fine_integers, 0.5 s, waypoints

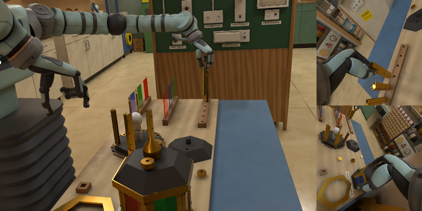R 410 -249 289, 0 0 -100, 80 60 0, 40, tips 13 3 104, 13 75 105, 5 37 62. L 625 428 189, 0 0 -100, -87 49 0, 0, tips 13 -29 104, 14 -45 106, 6 -37 54. Base. Camera 731 -760 491, -24 91 -35, 97 22 -8
40953,-24903,28947,14024,28107,6,4019,1260,322,10425,1300,7532,10531,520,3671,6195,62481,42792,18883,15905,-27087,48,0,1261,-2938,10439,1432,-4547,10590,556,-3656,5373,0,0,0

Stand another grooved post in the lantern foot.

40958,-24917,28952,14026,28108,15,4038,1251,311,10499,1299,7512,10532,521,3672,6206,58310,37884,26528,14620,-27761,-65,0,1451,-3928,10140,1563,-3521,10220,556,-3756,5273,-1,5,-1
